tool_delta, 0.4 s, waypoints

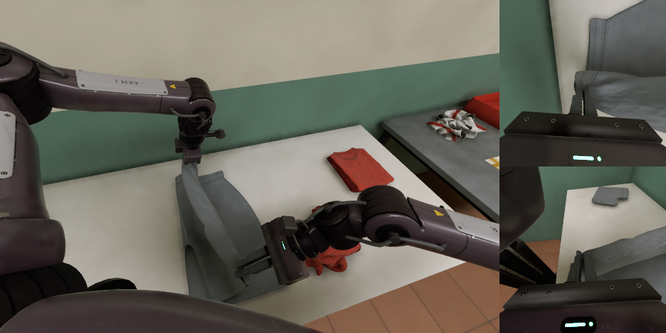R -11 438 101, -81 54 -22, -26 0 97, 6. L -217 482 456, -35 90 24, 25 34 -91, 3. Base. Head 14 49. Camera 645, 0 75 66, 100 0 0

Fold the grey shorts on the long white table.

R465500490500495500501 L523505509498493501498 B500500500
